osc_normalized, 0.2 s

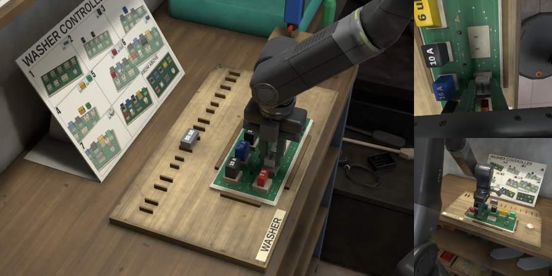R 469 140 74, 0 0 -100, -90 -43 0, 21. Base. Camera -119 851 918, 56 -51 -66, -67 -74 0

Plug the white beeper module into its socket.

[-0.005, -0.004, -0.034, 0.000, 0.000, 0.000, 1.00, 0.000, 0.000, 0.000]
